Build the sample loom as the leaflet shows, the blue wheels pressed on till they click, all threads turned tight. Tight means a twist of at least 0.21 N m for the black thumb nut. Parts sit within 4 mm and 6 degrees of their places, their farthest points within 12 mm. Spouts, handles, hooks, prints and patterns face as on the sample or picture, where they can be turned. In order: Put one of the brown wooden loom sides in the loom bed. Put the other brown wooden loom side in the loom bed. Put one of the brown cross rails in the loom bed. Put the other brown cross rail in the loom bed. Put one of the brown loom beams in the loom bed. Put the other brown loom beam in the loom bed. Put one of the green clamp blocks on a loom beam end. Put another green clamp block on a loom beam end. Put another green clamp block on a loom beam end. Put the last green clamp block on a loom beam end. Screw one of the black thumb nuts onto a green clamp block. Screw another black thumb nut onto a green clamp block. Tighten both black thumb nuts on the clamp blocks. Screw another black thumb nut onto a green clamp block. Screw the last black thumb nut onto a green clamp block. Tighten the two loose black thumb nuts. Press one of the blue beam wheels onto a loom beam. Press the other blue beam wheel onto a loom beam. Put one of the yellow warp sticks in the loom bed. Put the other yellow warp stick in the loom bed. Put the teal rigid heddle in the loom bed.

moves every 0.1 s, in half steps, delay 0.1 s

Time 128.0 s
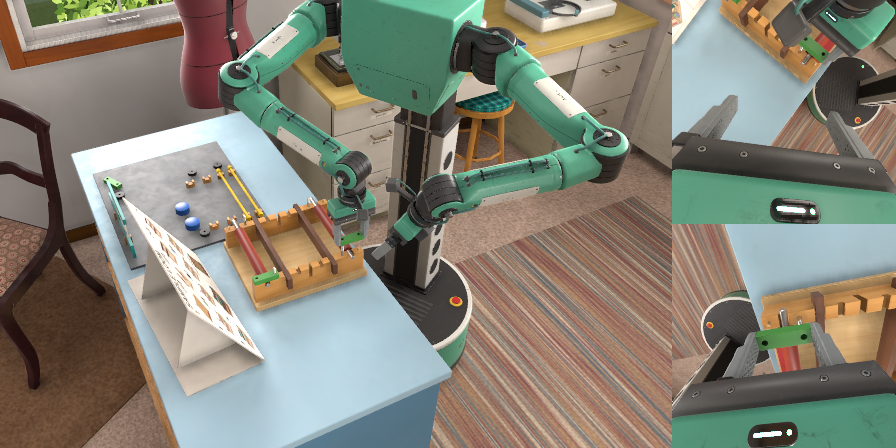C541 R503786570499600500409499458063e435707628 L527761541457585530557499582110e638707553

hold
R499504502
R499508502
R501510503
R501510503
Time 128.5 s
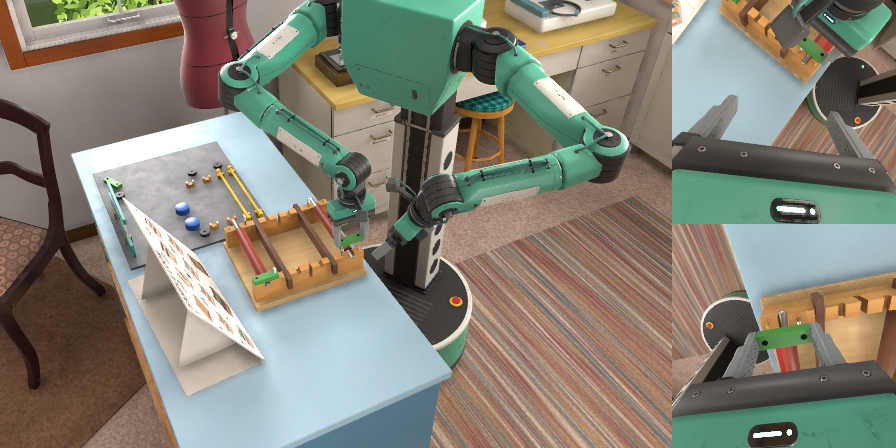C541 R503787570499600500409499458063e435707628 L527761541457585530557499582110e638707553

R499510502
R498506504
R498502504
hold
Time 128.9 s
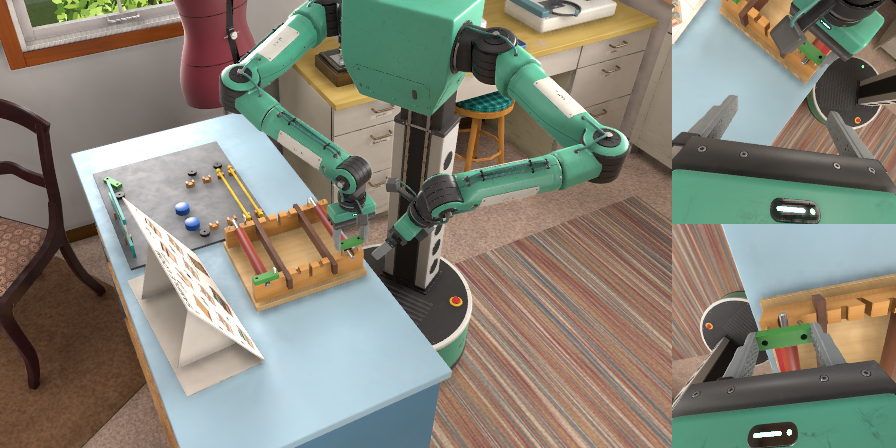C541 R503789570499600500409499458063e436709628 L527761541457585530557499582110e638707553

hold
hold
R501508503
R501516503
R499518502502500501500
